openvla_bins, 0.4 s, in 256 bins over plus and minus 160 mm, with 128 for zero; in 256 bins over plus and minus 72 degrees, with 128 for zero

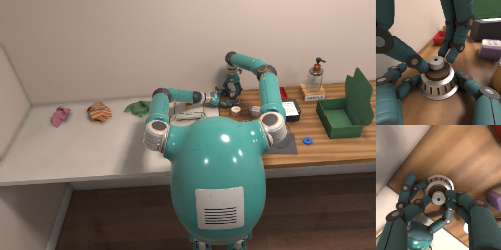R 260 -184 1958, 9 76 65, 75 37 -54, 29, tips 0 -24 145, 12 22 146, -12 22 146. L 258 -152 1981, 94 2 34, 22 72 -65, 79, tips 0 41 146, 12 -69 147, -12 -40 146. Base. Camera 1216, -8 -75 -65

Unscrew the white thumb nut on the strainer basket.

127 128 129 128 126 127 39 128 132 128 128 124 128 128 123 128 128 128 128 128 128 128 128 128 128 128 128 128 128 128 128 128 128 128 128
